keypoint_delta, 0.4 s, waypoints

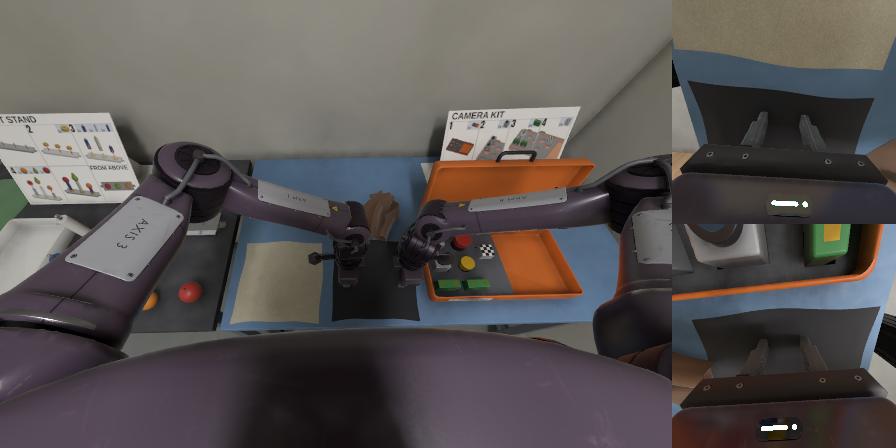R 194 708 250, -1 100 0, 1 0 -100, 46. L 30 707 250, -1 100 0, 0 0 100, 46. Base. Head -3 58. Camera 725, 0 85 52, 100 0 0

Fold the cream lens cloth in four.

R501506500 L500505499500500500500500500 B500500500 E500500
